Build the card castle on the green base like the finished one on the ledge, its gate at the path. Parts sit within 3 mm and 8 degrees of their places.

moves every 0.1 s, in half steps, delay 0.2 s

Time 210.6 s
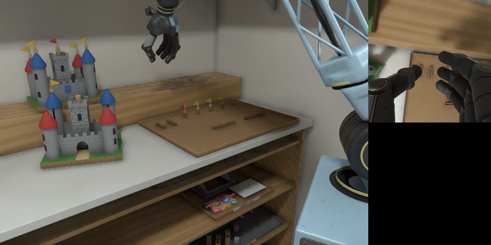C520 R480541556484589543584489554027t500474676i530524678m500524678r470524678e544458425

R597542580499558498500
R593542579499556498500
R593542579499554498500
R593542579499552498500
R595542581498550501500
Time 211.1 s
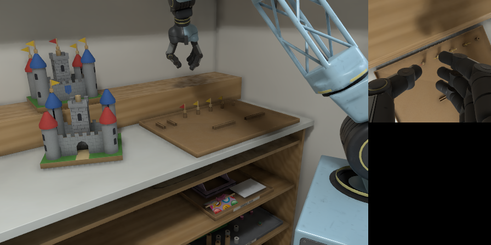C520 R505551576508590543599489505027t500474676i530524678m500524678r470524678e531470436

R593542581498548501500
R593546581500544500500
R590552578500540500500
R589560574500530500500
R582568570500522500500
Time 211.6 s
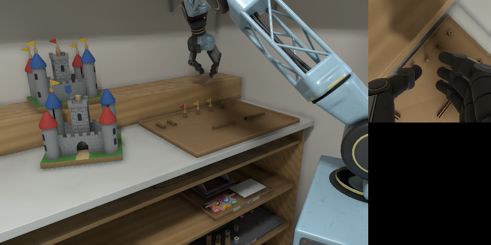C520 R530563596524591535593489465027t500474676i530524678m500524678r470524678e525486458

R563578553
R543580535502504499500
R521572514
R506554504
R497530499
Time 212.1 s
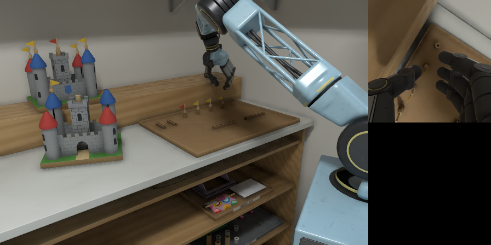C520 R545580608528591531588488455027t500474676i530524678m500524678r470524678e527496472

hold
hold
R500498500
R500502500
R500512500501498497500
R500524500503494495500
